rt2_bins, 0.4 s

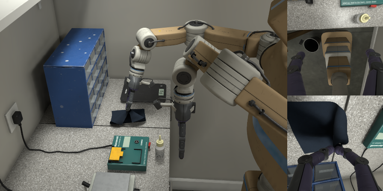R 561 -305 76, 24 27 -93, -14 96 24, 0, tips 0 -10 145, 0 6 145. L 346 15 192, 0 0 -100, 0 -100 0, 126, tips 0 75 146, 0 -74 147. Camera 392 769 836, 8 -84 -54, -100 -8 -2

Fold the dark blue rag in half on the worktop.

0 129 124 129 133 130 128 255 128 128 128 128 128 128 128 128 128 128 128 128 0 128 128 128 128 128 128
